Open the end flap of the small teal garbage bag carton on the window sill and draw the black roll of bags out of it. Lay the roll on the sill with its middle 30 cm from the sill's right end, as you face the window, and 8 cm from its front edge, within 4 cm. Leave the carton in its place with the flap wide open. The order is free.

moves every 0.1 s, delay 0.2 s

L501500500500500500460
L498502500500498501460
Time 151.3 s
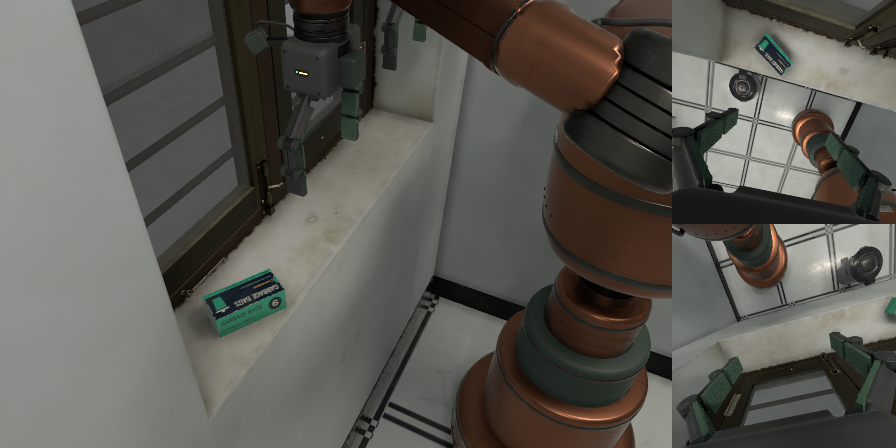C542 R529606489500600500454500411138e590554549 L494606395500600500546500589138e562555338

L495507500500495501460
L487517501500489503460
L480528501500482505461
L472539502500475507500
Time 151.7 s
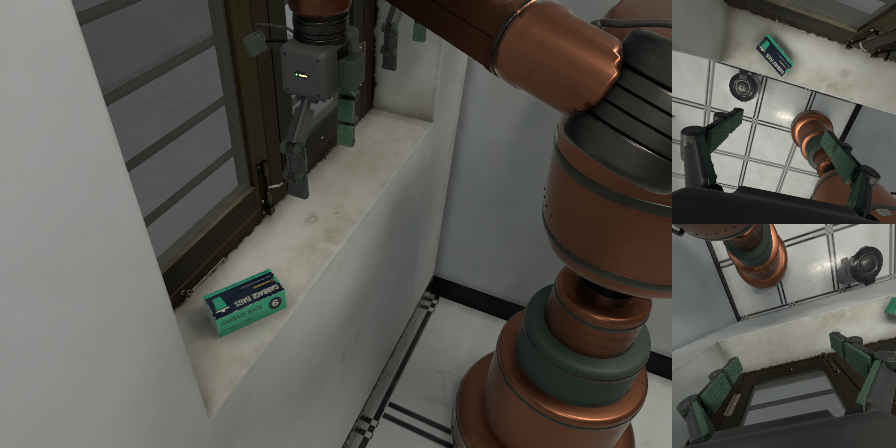C542 R529606489500600500455500411138e590554549 L493607395499600500543500590123e562555338

L466547502500470509500
L462553502500466509500
L460555502499465510500
L459555502500464511500e478509515
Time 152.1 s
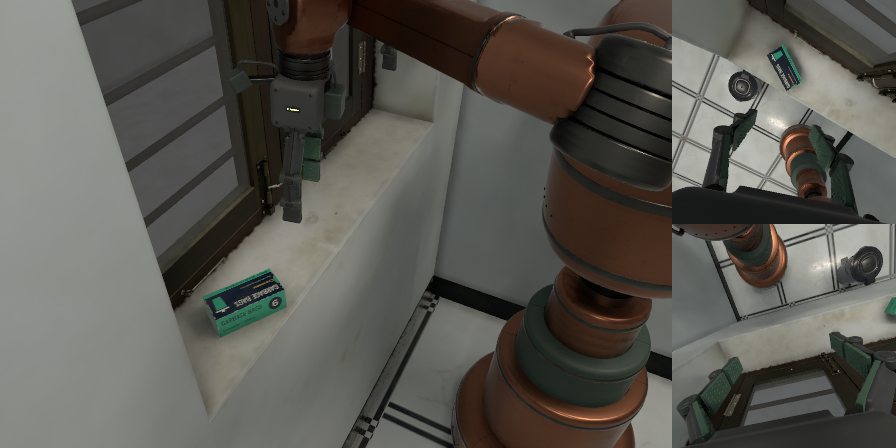C542 R529606489500600500454500411138e590554549 L484620395493600498516503599088e559556340

L460555502500465511500
L462553501500466511500
R501499500 L465549501500469510500
L471540501500474509500
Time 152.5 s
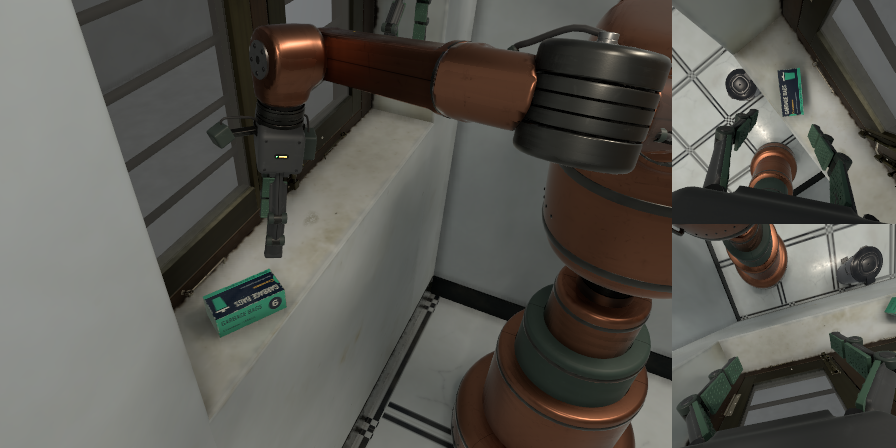C542 R529606489500600500454500411138e590554549 L471638396484598492476504597088e552558345

L479529502500481507500e483511513
L487517501500489505500e490510506
hold
L498502500501498501500
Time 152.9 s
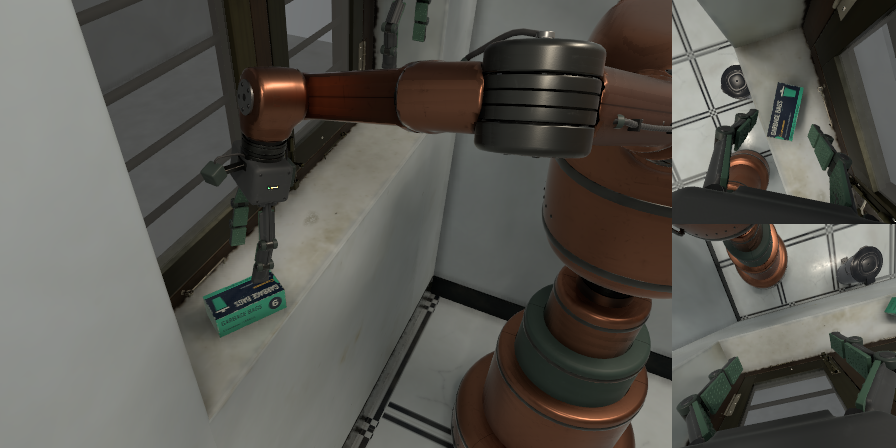C542 R529606489500600500454500411138e590554549 L461651396479597486449501586088e544560353

hold
hold
hold
L500504499500500500496
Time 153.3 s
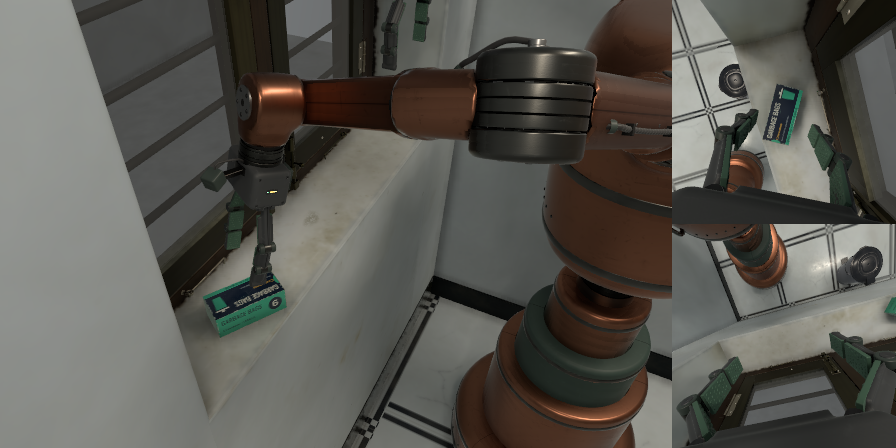C542 R529606489500600500454500411138e590554549 L460652396478597486447500585088e543562353

L499508499
L497516498
L495523497
L493531496
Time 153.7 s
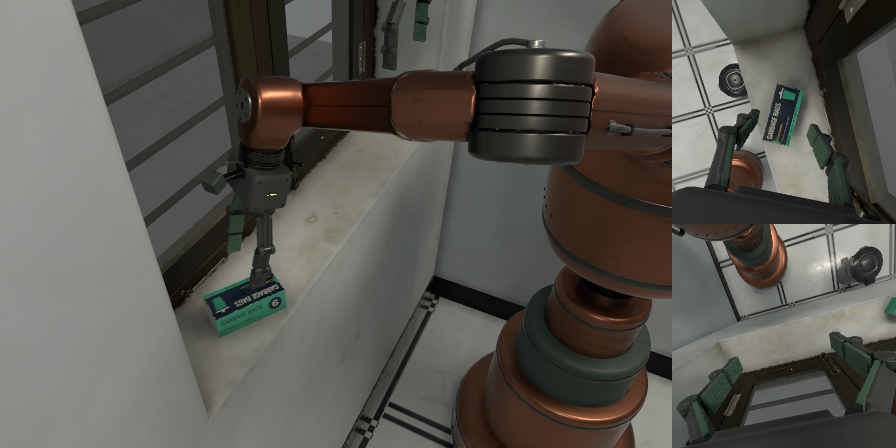C542 R529606489500600500454500411138e590554549 L460653396478597486447500585084e543562353

L493536495499500501500
L492537495
L493535495
L493531496e491509508
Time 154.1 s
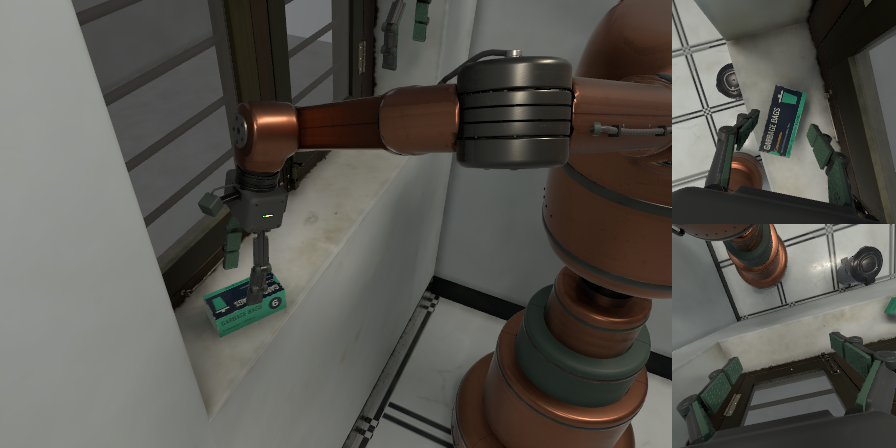C542 R529606489500600500455500411138e590554549 L458664395478597486446500584084e540565355

L494526496
L496519497
L498512498
L499506499
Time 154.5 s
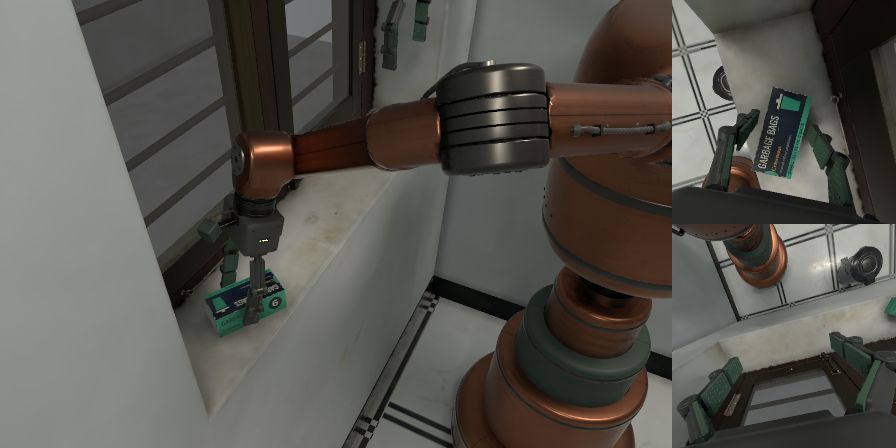C542 R529606489500600500454500411138e590554549 L455674393478596485447500584084e537569358

hold
hold
hold
hold
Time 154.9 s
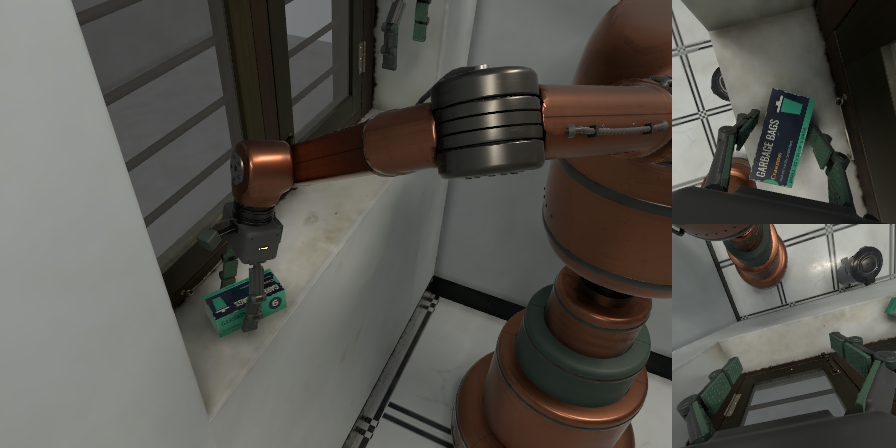C542 R529606489500600500454500411138e590554549 L455676393478596486447500585084e536570358

hold
hold
L501499501
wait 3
L501499500500500500473
hold
hold
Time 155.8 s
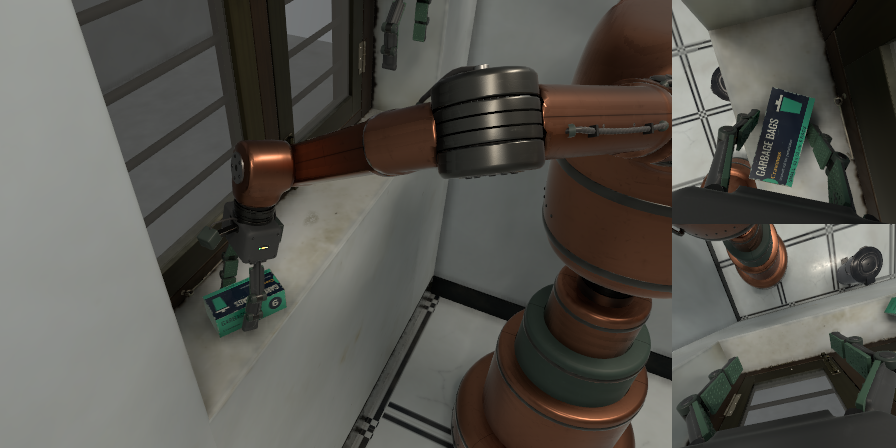C542 R529606489500600500454500411138e590554549 L455676393478596486447500585084e536570358

hold
hold
hold
hold
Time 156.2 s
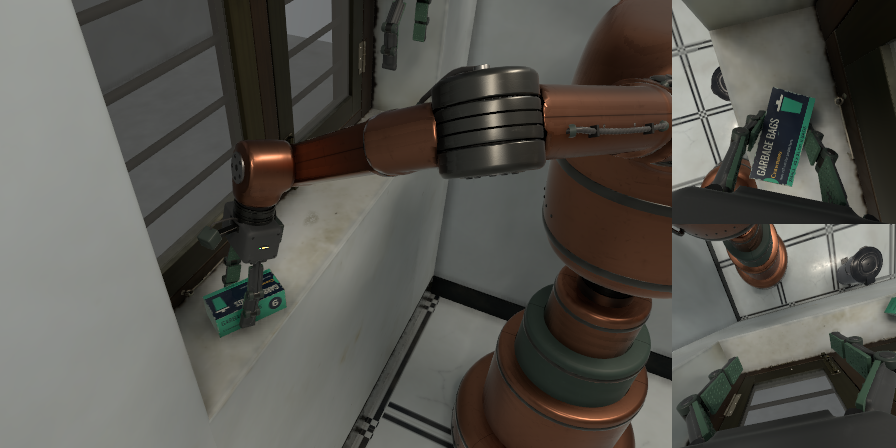C542 R529606489500600500454500411138e590554549 L455676393478596486447500585062e536570358

hold
R498501496498502500460 L500496500
R495502489497506500460 L500491500
R489505478493511499460 L500482501
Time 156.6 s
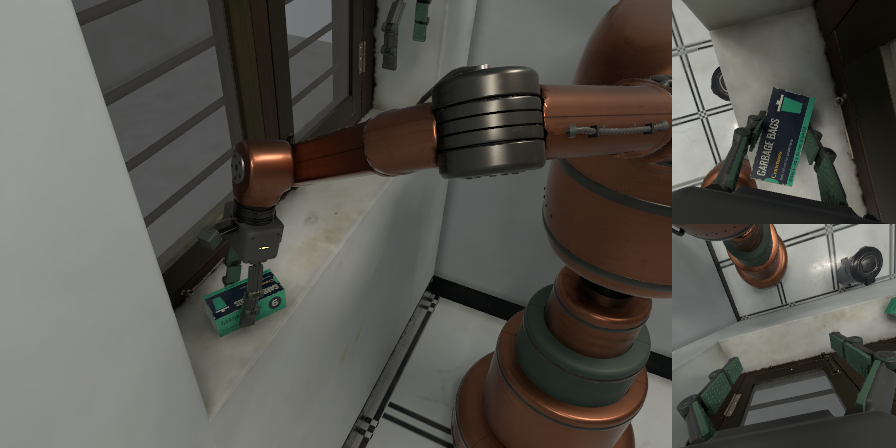C542 R529606489500600500454500411138e590554549 L455676393478596486447500585059e536570358

R483508467490517499460 L501475502500499500500
R477511456486522499460 L502467505500498500500
R473513449484526499464 L503462510500496499500
R471513444482528499500 L504460515500494499500e503485505
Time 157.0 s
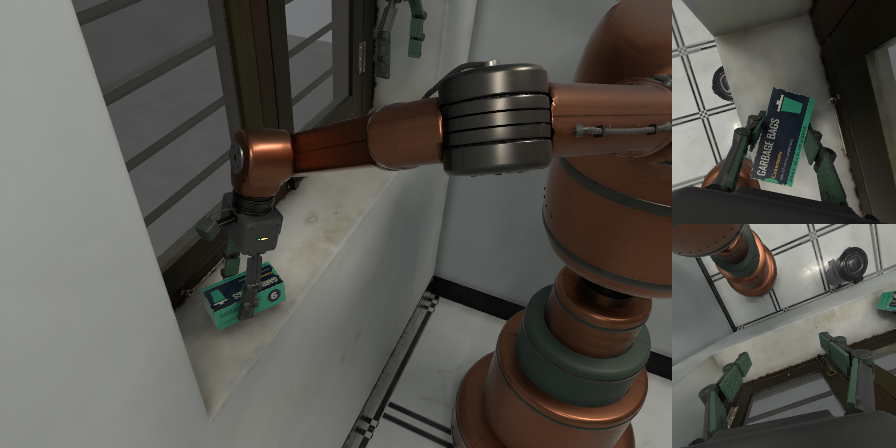C542 R526608483501600494446495416114e588556546 L455672393477596486447500584059e537569357

R470513443482529499500 L506463518500493499500e501485508
R470513443482529499500 L506471516500494500500e500487508
R470514443482530499500 L505480513500495500500
R470514443481530500500 L503489507
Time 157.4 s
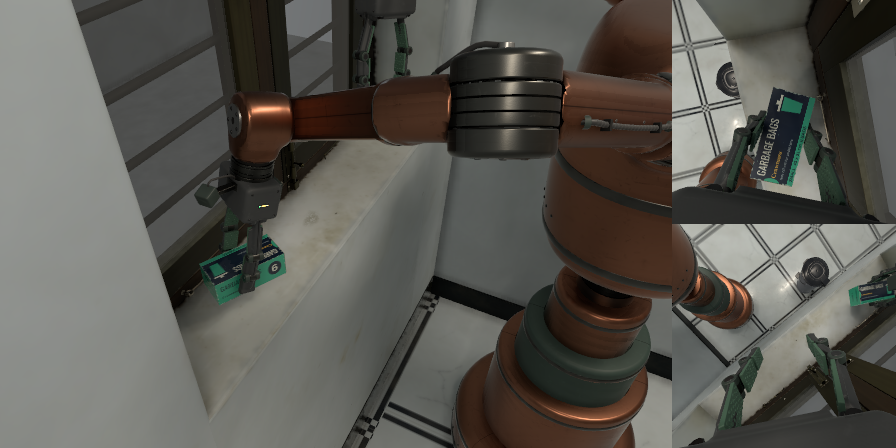C542 R516612464498597474421482442078e582563539 L456658398479597485441500581059e538564358

R470515444481530500500
R470516450481529500500
R472519456481529500500
R474523465481530500500
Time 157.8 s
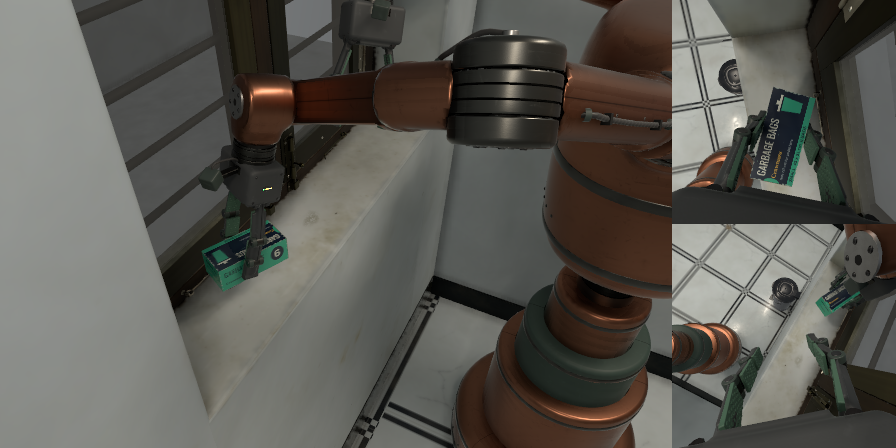C542 R506617445488590458406475475078e578570532 L457655400479597484438500579059e539562359

R476527471481530500500
R477530476481530499500
R478531479481529499500e498515506
R478532481481529499500e498511502
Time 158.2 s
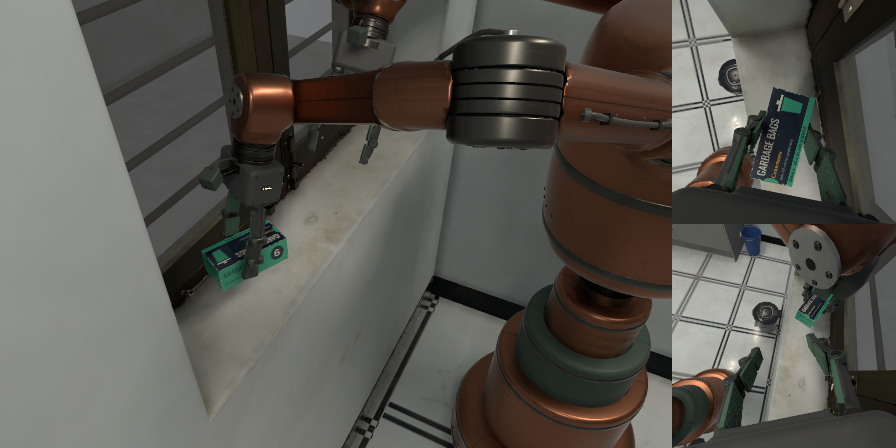C542 R497625433472580447404475513078e576577531 L457655400479597484438500579059e539562359

R478531481481529499500e498508496
R478532481482530499500e496502487
R478531482482530499500
R481529482484527500500
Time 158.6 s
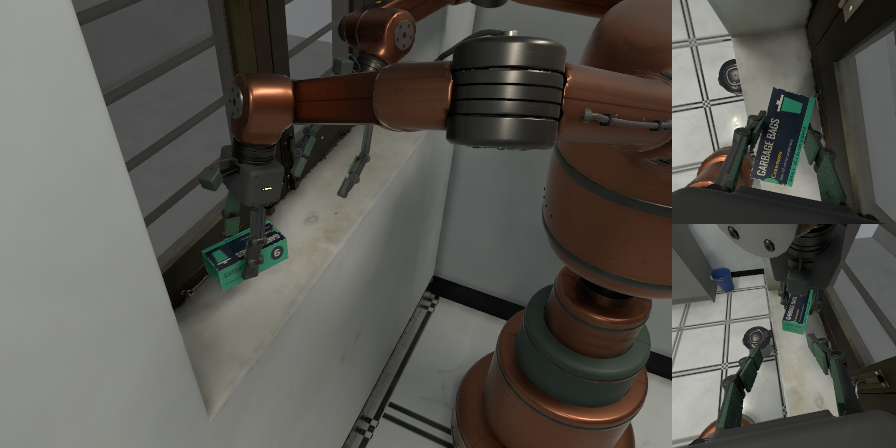C542 R490635426456569443414484548078e575582531 L457655400479597484438500579059e539562359

R483525485485524500500
R488519488489518500500
R491513493492513500500
R495507497496507500500
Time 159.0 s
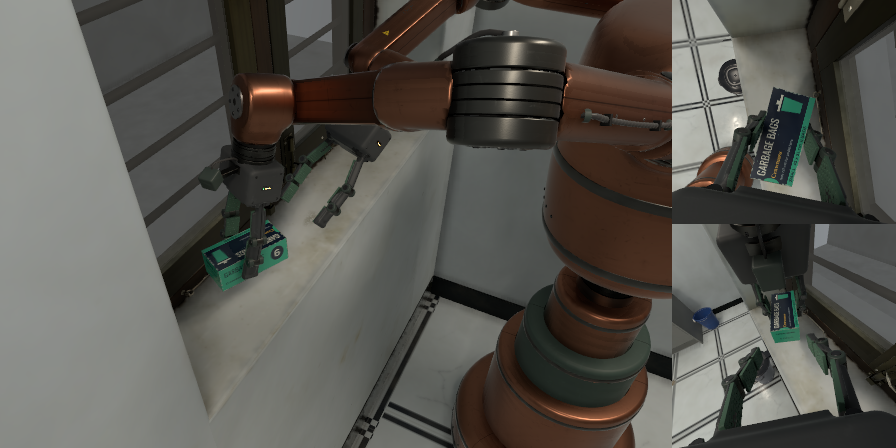C542 R483645420440560447432496573078e575580522 L457655400479597484438500579059e539562359

hold
hold
hold
hold
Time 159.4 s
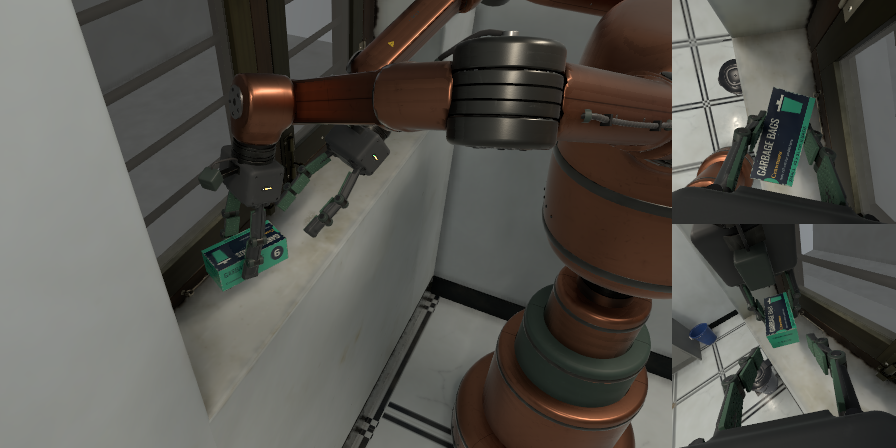C542 R481647419435557449438500579078e575576515 L457655400479597484438500579059e539562359

hold
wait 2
R502499500
hold
hold
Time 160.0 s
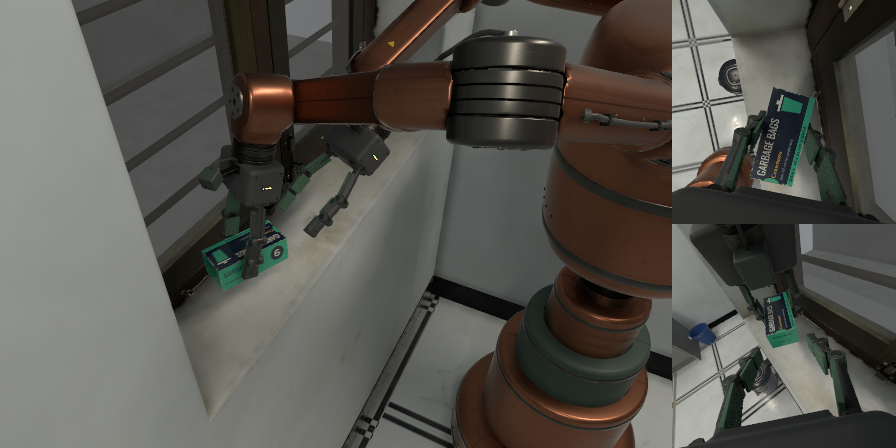C542 R481648419435557450438500579078e575576515 L457655400479597484438500579059e539562359

hold
hold
R499500500
R497500498
R494501496
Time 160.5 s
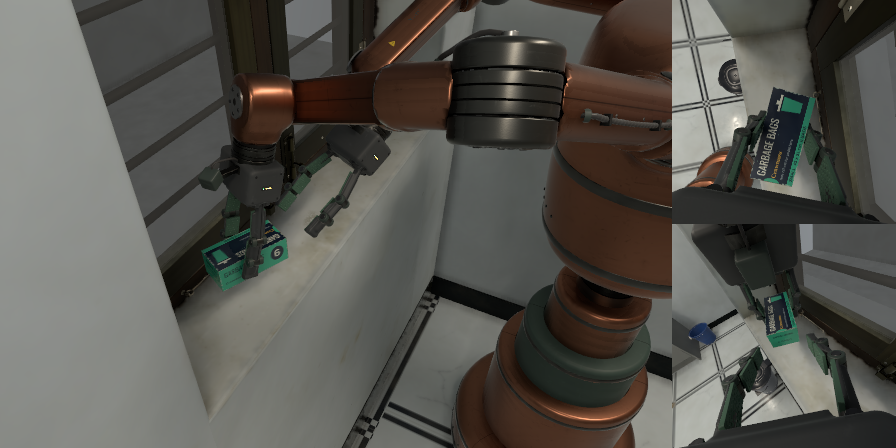C542 R482647419435557450438500579078e575575514 L457655400479597484438500579059e539562359

R491502494
R489503492
R487503490
R487503490
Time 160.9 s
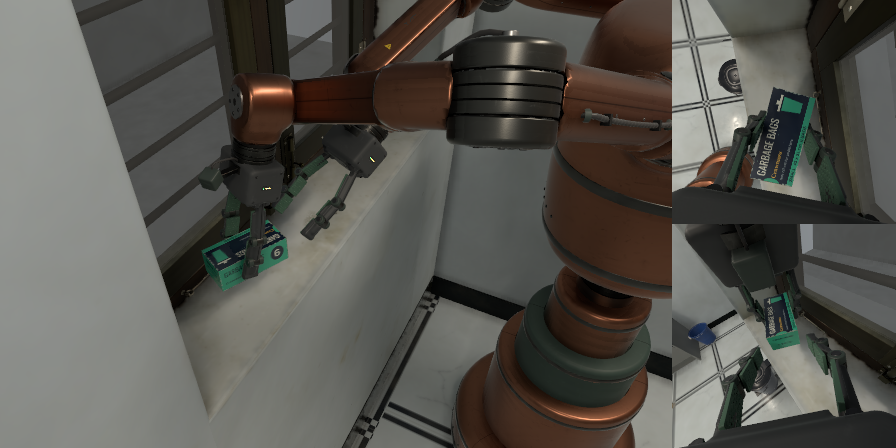C542 R480648418436558450438500579078e575578514 L457655400479597484438500579059e539562359

R488502490
R490502493
R493501495
hold
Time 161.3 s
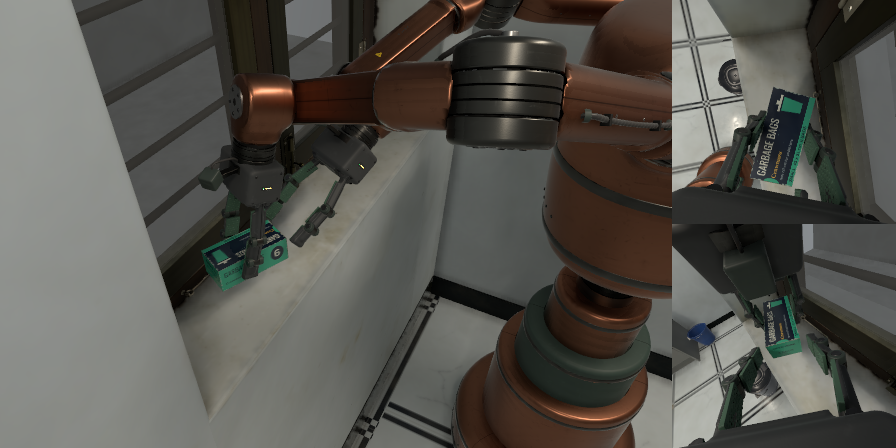C542 R475649414436558450438500579078e574586511 L457655400479597484438500579059e539562359

hold
hold
hold
R501499501500500501480
hold
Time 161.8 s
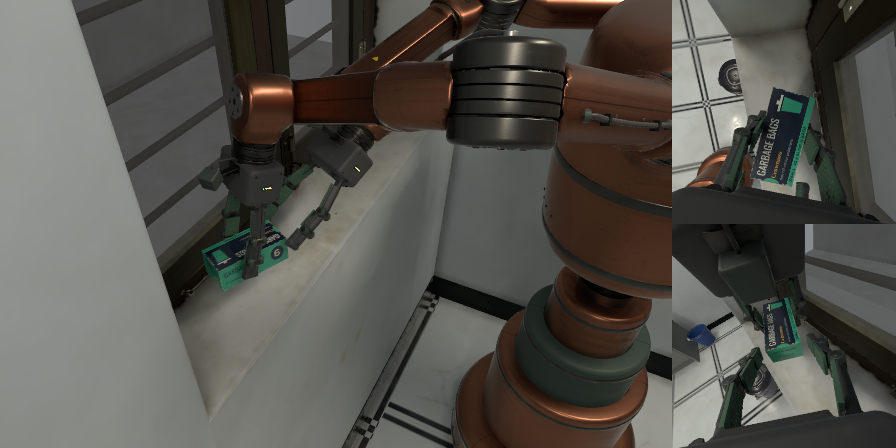C542 R474649413435557450438500579078e573589509 L457655400479597484438500579059e539562359

hold
hold
hold
hold
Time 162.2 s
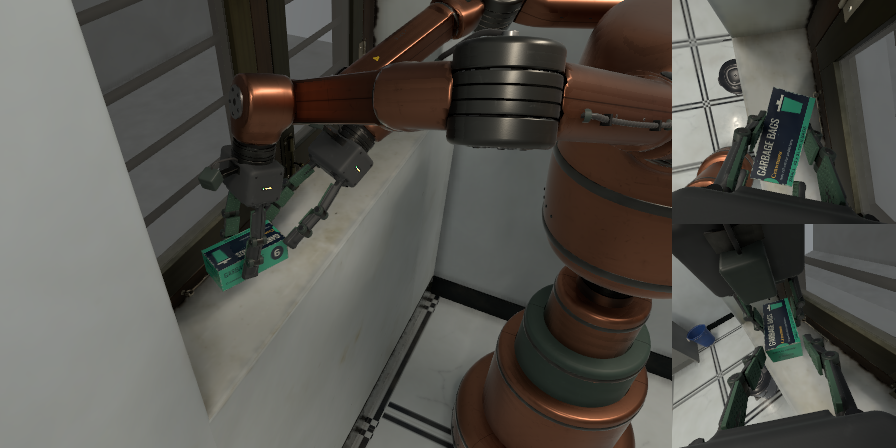C542 R474649413435557450438500579063e573588509 L457655400479597484438500579059e539562359

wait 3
R501500502
R503500503
R505500505
R507501506
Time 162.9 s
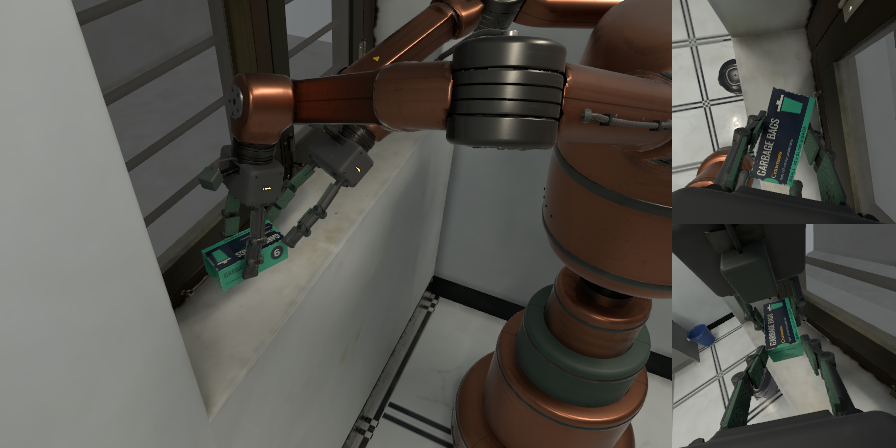C542 R474649413435557449438500579059e573588509 L457655400479597484438500579059e539562359

R508502506
R508503506
R508504506
R509506507
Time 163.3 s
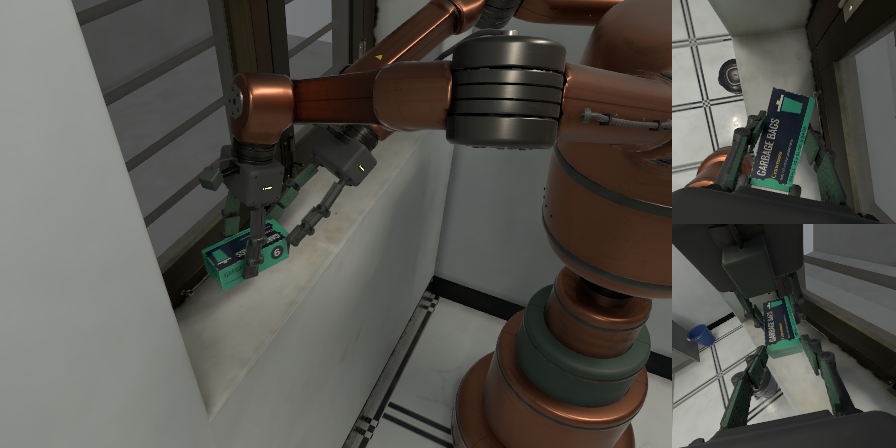C542 R476650415435557449438500579060e574585511 L457655400479597484438500579059e538562359

R509508507
R509511507
R508512506
R506514505
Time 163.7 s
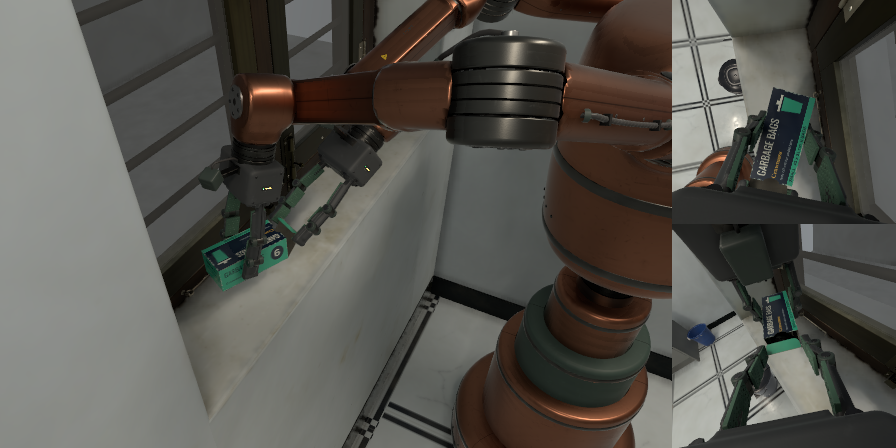C542 R478652417435557449438500579060e574582512 L457655400479597484438500579059e539562359

R505513504
R503512503
R502508502
hold
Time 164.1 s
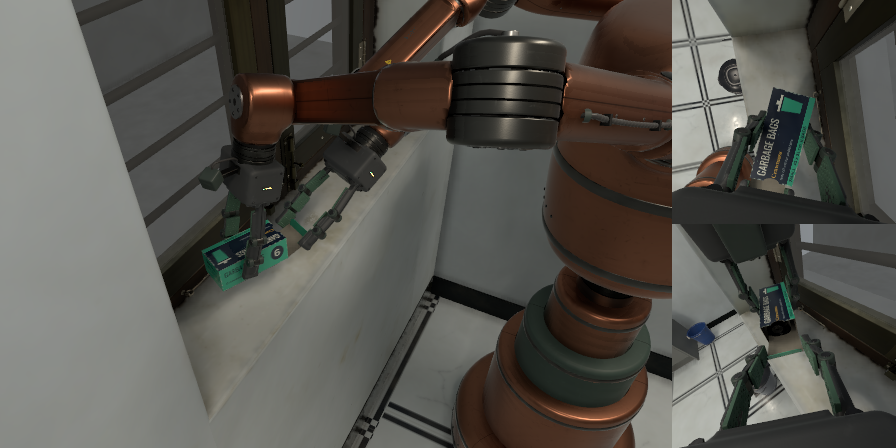C542 R480656418435557449438500579060e574581512 L457655400479597484438500579059e539562359

R502502501
hold
hold
hold
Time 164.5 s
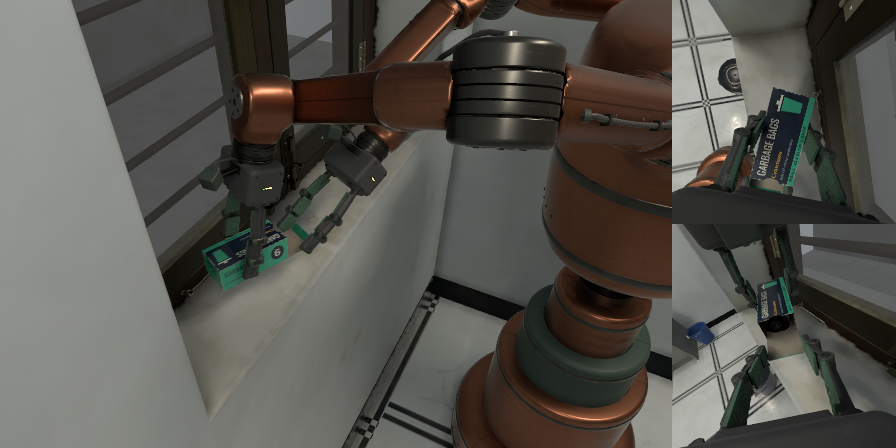C542 R481658419435556449438500579059e574581511 L457655400479597484438500579059e539562359

hold
hold
R501500501500500499514
L499498498
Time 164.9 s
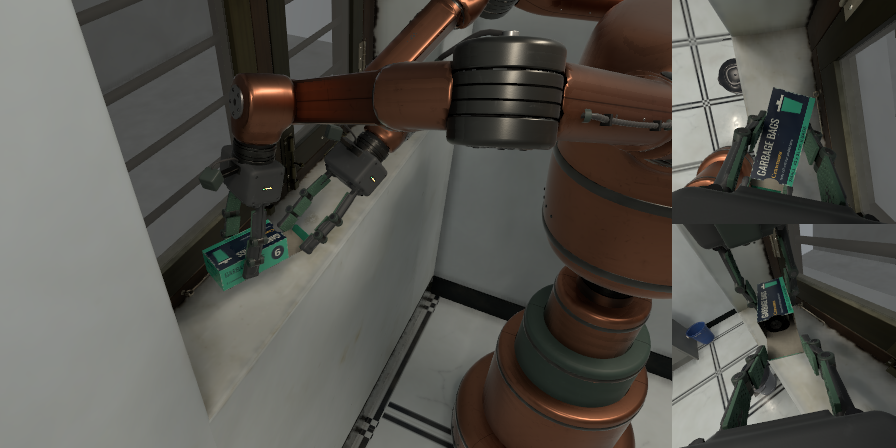C542 R481658419435556449438500579059e574581511 L457655400480597484438500579059e539562359

L499498497
R501498500 L498499496
R502497501 L498499493
R506494503 L496499490499500500500
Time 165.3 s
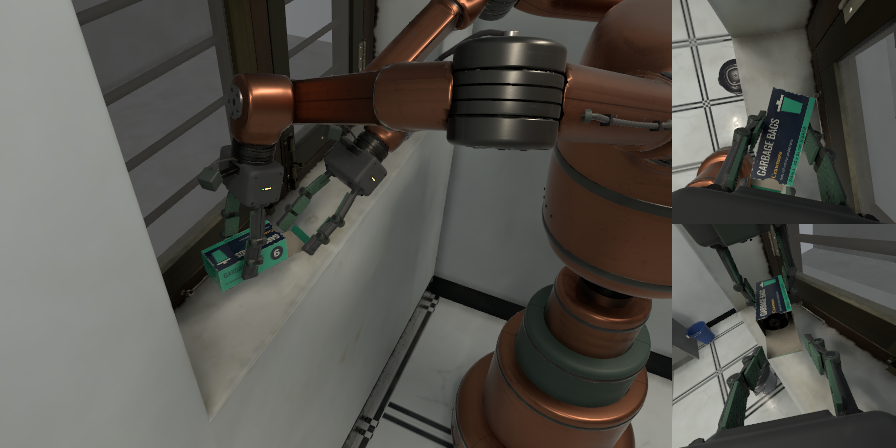C542 R481658419435557449438500579073e574582512 L457654400479597484438500579059e539562359

R509490507 L496499489499500501500
R513486510 L495498488497500503500
R516484511 L495498487496500506500
R516485510 L494498486493500509500
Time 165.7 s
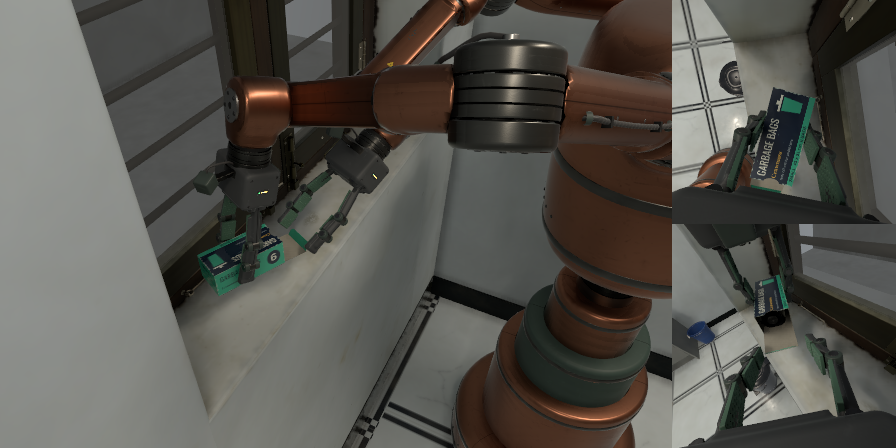C542 R482657419435557449438500579073e574579512 L456655397480597484438500579059e539563358

R512488508 L494498485490500513500
Re507478490 L494498486488500516500e504507490
R504498503e504487492 L494498486486500518500e503509490
Re503492493 L493498486486500518500
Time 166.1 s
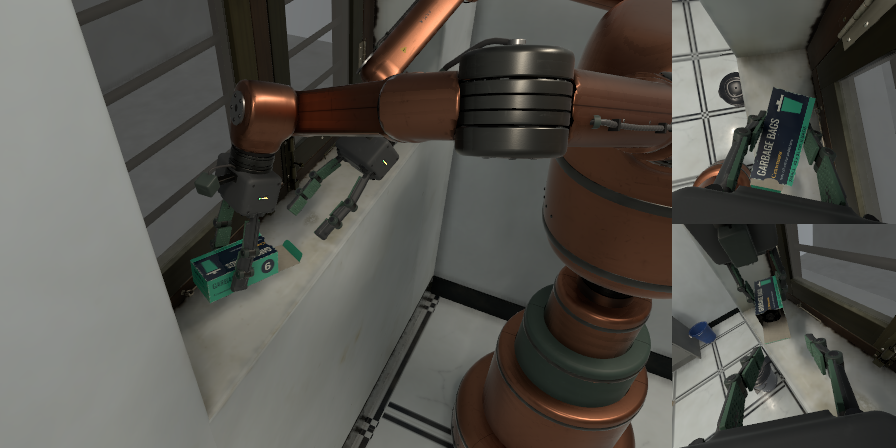C542 R486652423435557449438500579073e577567511 L454654393473594479438500579059e540563356

Re500499499 L493498485486500518500
Re500500500 L493498486486501518500e498512496
Re500501501 L494498486486501518500e497515496
Re500500500 L494498486486501518500e496516497
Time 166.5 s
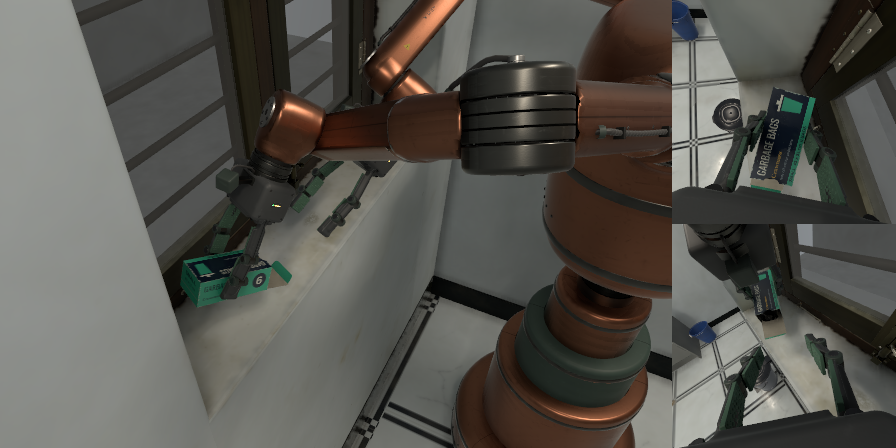C542 R487652423435557449438500579073e578564509 L451654387454581463438501579059e541566353

Re500500499 L495498487487500517500
Re500500500 L495498490489500514500
Re500500500 L497498493492500511500e496510501
Re500501501 L498498496495500507500e497510499
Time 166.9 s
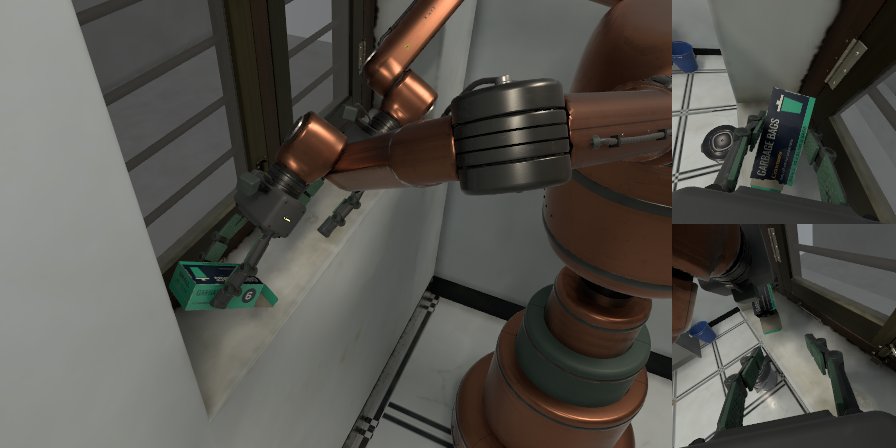C542 R487652423435557449438500579073e578564509 L449653382439564452438501579059e540570352

Re500500500 L499499497497500504500e499510497
Re500500500
Re500500500
Re500500500
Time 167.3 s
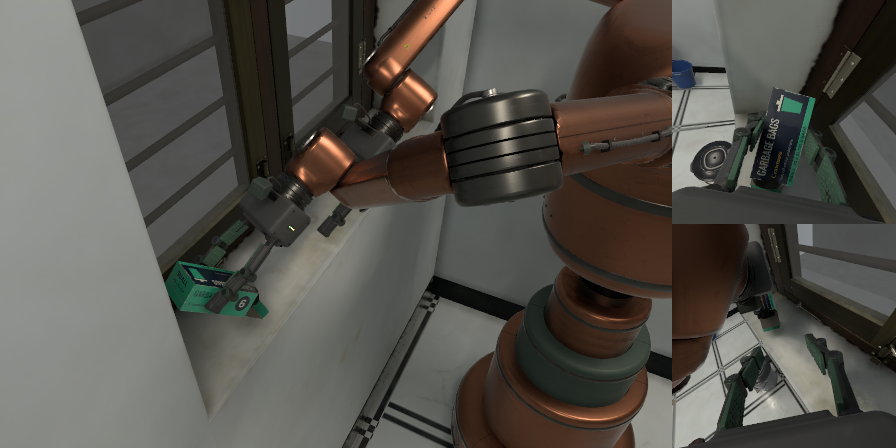C542 R487652423435557449438500579073e578564509 L448653381434554448438500579059e538574353

Re500500500
Re500500500
Re500500500
Re500500500
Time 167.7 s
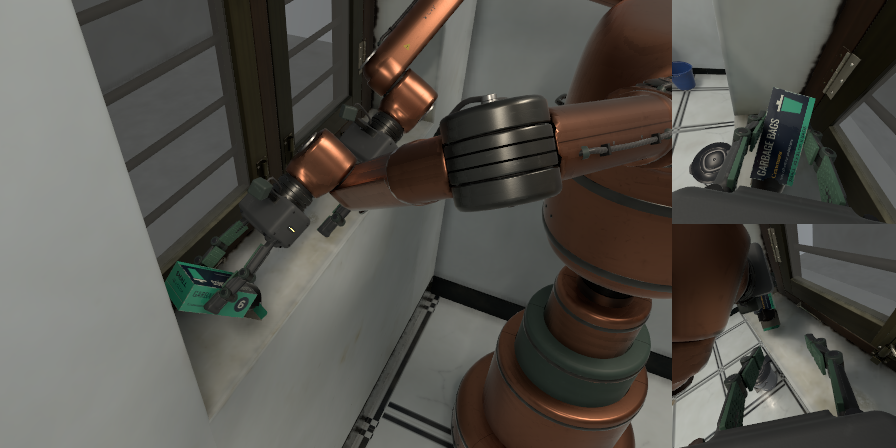C542 R487652424435557449438500579073e578564509 L448653380433553447438501579059e538574352

Re500500500
Re500500500
Re500500500
L501499501501500499500
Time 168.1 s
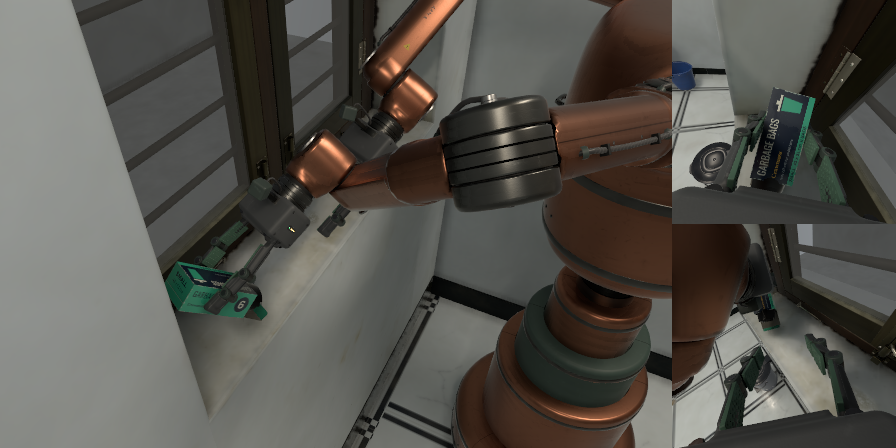C542 R487652423435557449438500579073e578564509 L448653380433553447438501579059e538574352

L502499504502500498500
L504499508505500494500
L507500512508500490500
L509501517511500486500
L511501521514500483500
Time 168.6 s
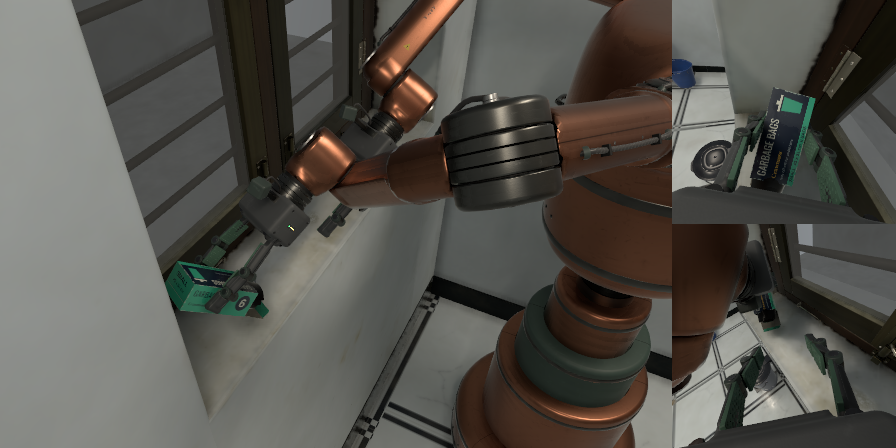C542 R487652423435557449438500579073e578564509 L448653381435555449438501579059e539574352

R500498500 L512501523515500481500
R500496500 L512500524516500480500
R500495500 L512500525516500479500
R500495500 L513501525516500479500
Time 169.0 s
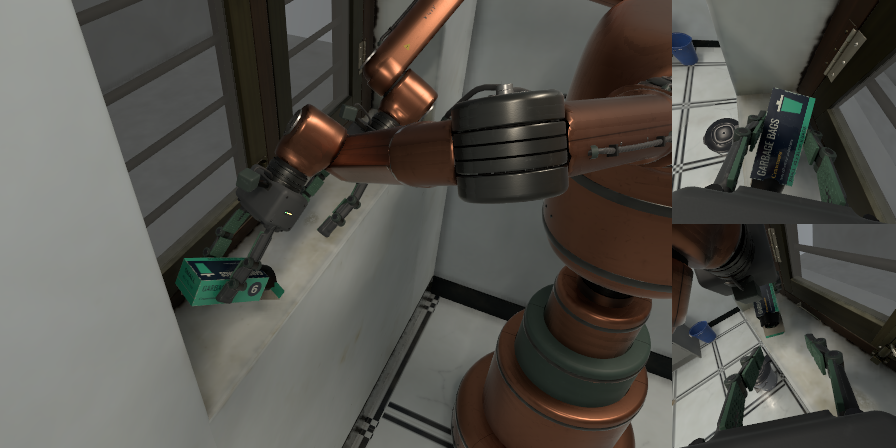C542 R487652423435557449438500579073e578564509 L452654387446572457438500579059e540571352

R501496500501500500500 L512500525516500480500e497491509
L512500523514500481500
L510499519512500485500
L508499515509500489500
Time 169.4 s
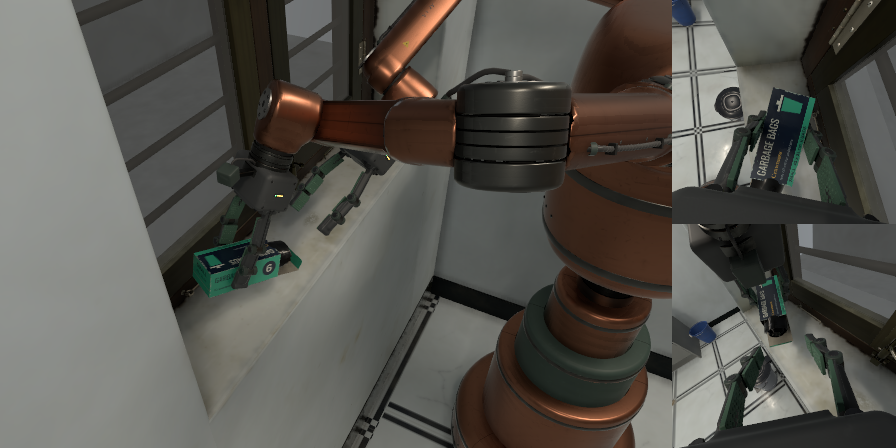C542 R487650423435557449438500579073e578564511 L455654394462588470439500579059e540569353

L505499509506500493500
hold
hold
hold
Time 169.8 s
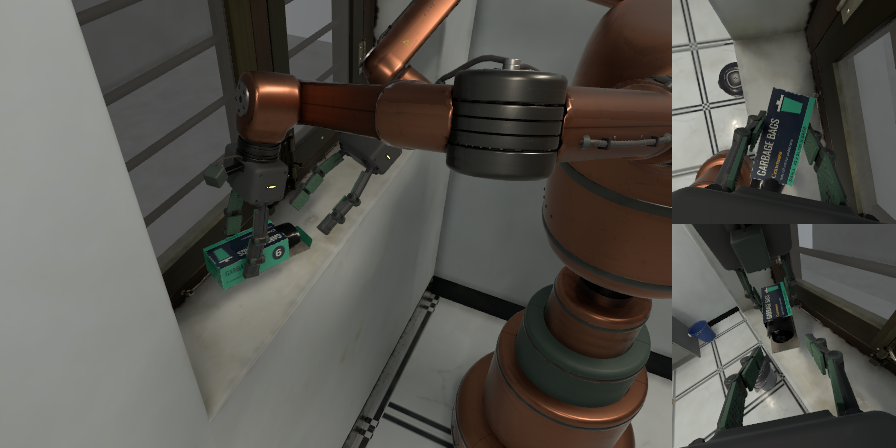C542 R487650423435558450438499579073e578564511 L458654400477596482439500579059e539567355

hold
R499500499
R497501498
R493503495
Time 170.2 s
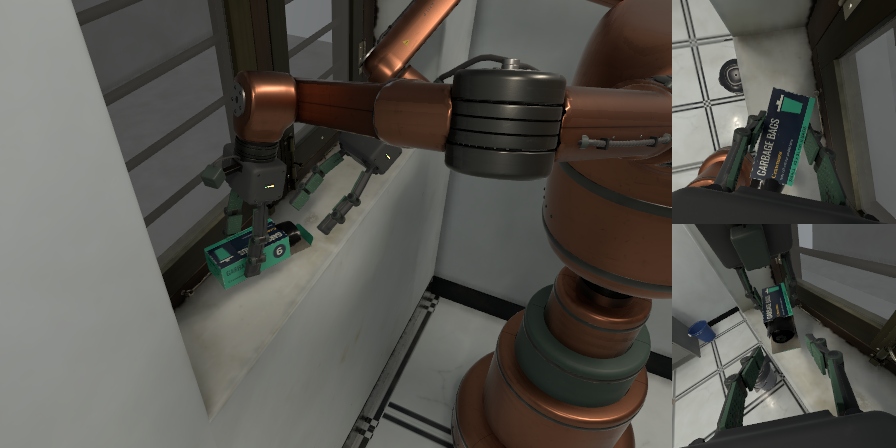C542 R487650423435558450438499579073e578564511 L458654401480597484439500579059e539567356

R489504492499501501500
R486506489
R484506487
R484507487
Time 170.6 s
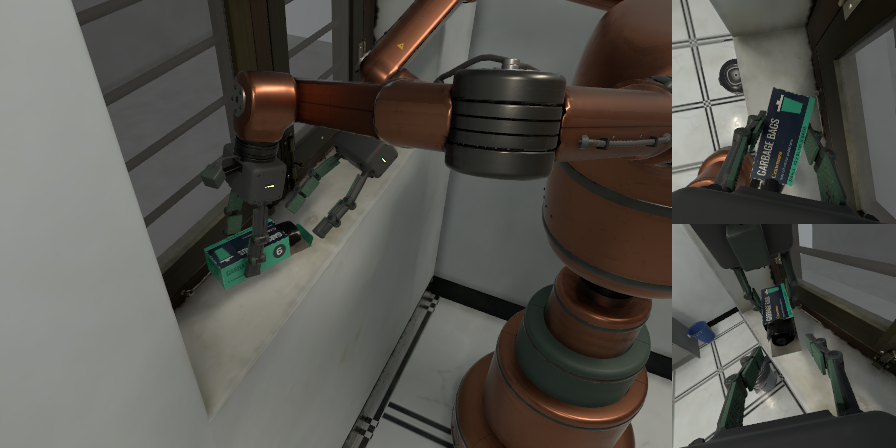C542 R485651421435557450439500579073e577569512 L458654401479597484439500579059e539567356

R484505489
R488505492499500501500
R492503494 L501499501
hold
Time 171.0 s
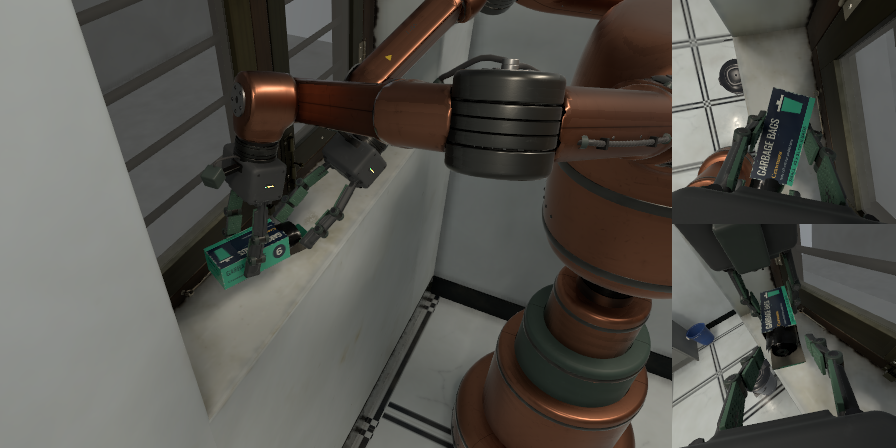C542 R479653417435557450439500579073e574579511 L458654401479597484439500579059e539567356

hold
hold
hold
hold
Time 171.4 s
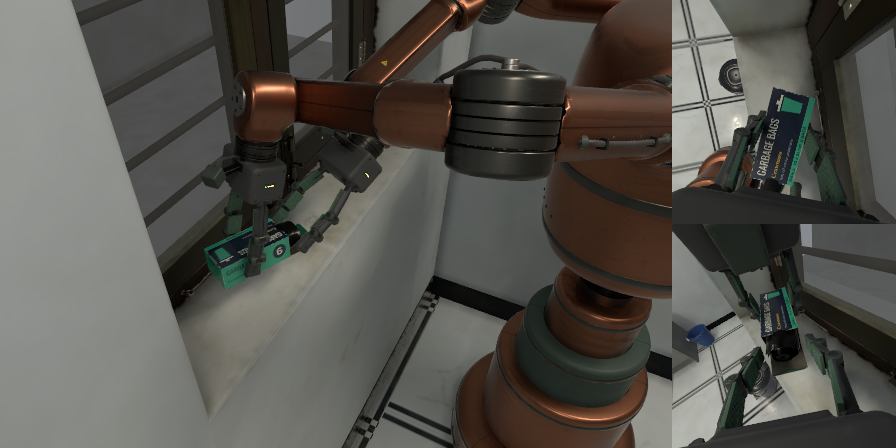C542 R478654416434556450439500579073e574583510 L458654401479597484439500579059e539567356

hold
R500500500500500500460
R500500500500500500460
R501500500500500500460
R501499500500500500460
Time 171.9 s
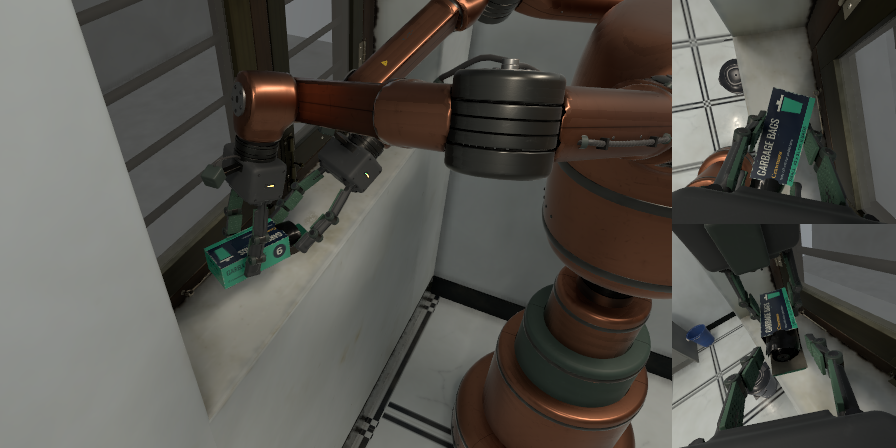C542 R478654416434556450439500579072e574583510 L458654401479597484439500579059e538567356

R501499501500500500460
R500499501500500500466
hold
hold
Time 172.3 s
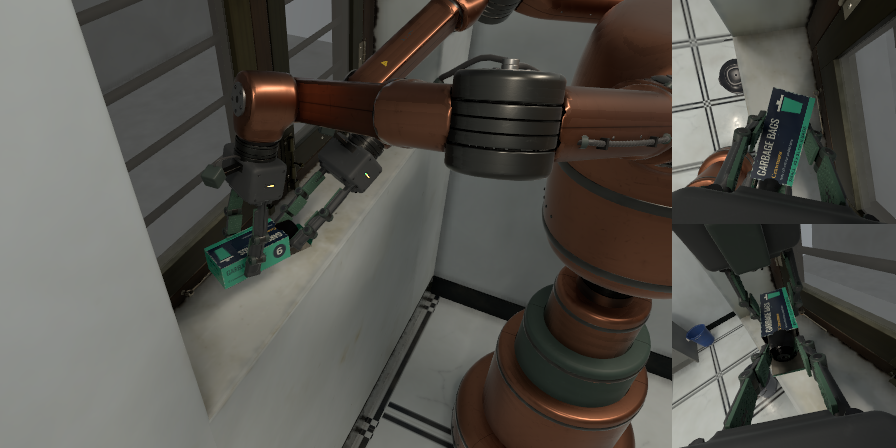C542 R478654416434556450439500579044e574583510 L458654401479597484439500579059e538567356

hold
hold
hold
hold
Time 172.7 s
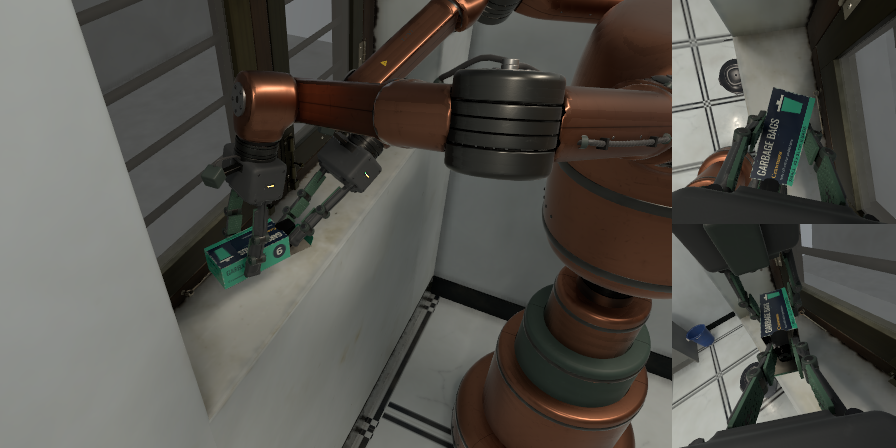C542 R478654416434556450439500579027e574583510 L458654401479597484439500579059e538567356

R501499500500500500504
hold
hold
hold
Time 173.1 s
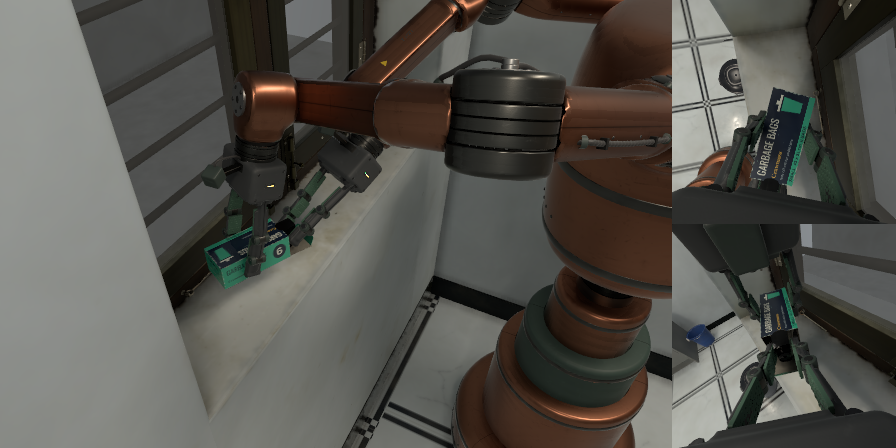C542 R478654416434556450439500579026e574583510 L458654401479597484439500579059e538567356

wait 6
R502500502 L498499499
R504500503 L496499497
R508500506 L492499493
R511500508 L488499490
R515500511 L483499487
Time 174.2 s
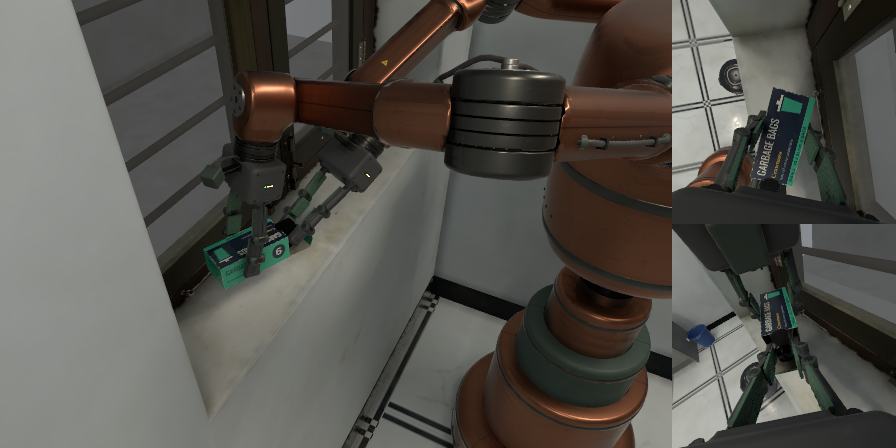C542 R478654416434556449439500579026e574582510 L458654400479597484439500579059e538567356

R518500513 L480499485
R518500514e510461487 L480499485
R517500513e510466487 L483499486
R513500509e506481497 L487499489
